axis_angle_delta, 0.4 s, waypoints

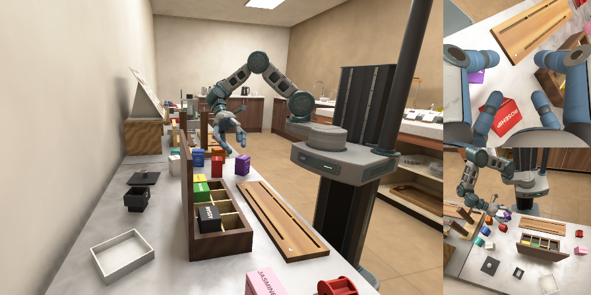R 397 -185 142, 5 73 -69, 100 -3 5, 68, tips 0 -44 157, 43 0 157, 0 43 158, -43 0 157. Camera 870 507 376, -49 -82 -28, -86 51 2

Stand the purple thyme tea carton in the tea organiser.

position: -5.1 -2.7 -1.3; rotation: -0.07 0.08 0.99 27.5; gripper: 6.8; index: 0.0 0.0 0.0; middle: 0.0 0.0 -0.1; ring: 0.0 0.0 0.0
